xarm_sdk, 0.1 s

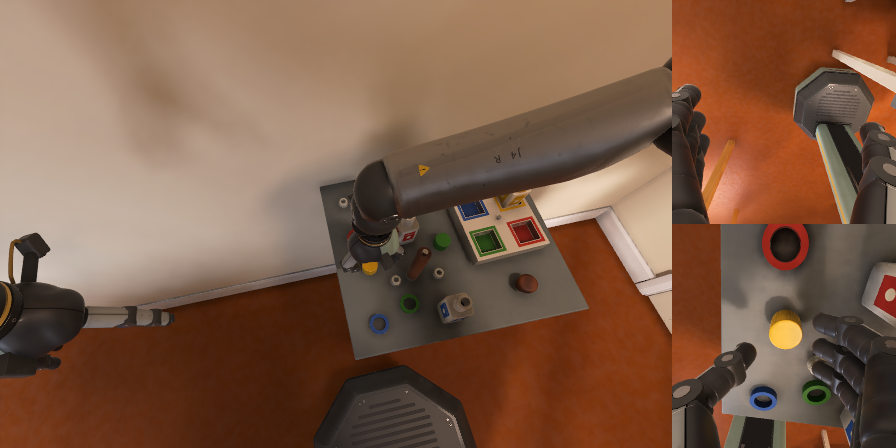R 490 -13 63, -1 1 -100, 24 -97 -1, 47, tips 0 -33 145, 23 32 146, 0 32 147, -23 31 146. L 411 381 277, 0 0 -100, 0 -100 0, 126, tips 0 76 145, 23 -74 147, 0 -74 147, -23 -74 147. Base. Camera 295 65 707, 41 -4 -91, -22 -97 -6
right.set_servo_cartesian([490.1, -12.8, 62.9, -179.5, 0.3, 13.7])
right.set_gripper_position(317)
right.move_thumb(0.0, -32.9, 145.0)
right.move_index(23.0, 31.7, 146.4)
right.move_middle(0.0, 31.8, 146.8)
right.move_ring(-23.0, 31.4, 146.3)
left.set_servo_cartesian([411.4, 380.8, 277.3, 179.9, 0.1, 0.0])
left.set_gripper_position(850)
left.move_thumb(0.0, 75.7, 144.9)
left.move_index(23.0, -74.1, 146.5)
left.move_middle(0.0, -74.1, 146.5)
left.move_ring(-23.0, -74.1, 146.5)
base.move(0.0, 0.0, 0.0)

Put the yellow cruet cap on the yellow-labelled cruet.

right.set_servo_cartesian([490.4, -13.5, 58.7, -179.5, 0.1, 13.6])
right.set_gripper_position(318)
right.move_thumb(0.0, -33.3, 145.0)
right.move_index(23.0, 31.8, 146.4)
right.move_middle(0.0, 31.4, 146.7)
right.move_ring(-23.0, 30.6, 146.2)
left.set_servo_cartesian([411.4, 380.8, 277.2, 179.9, 0.1, 0.0])
base.move(0.0, -0.1, 0.0)
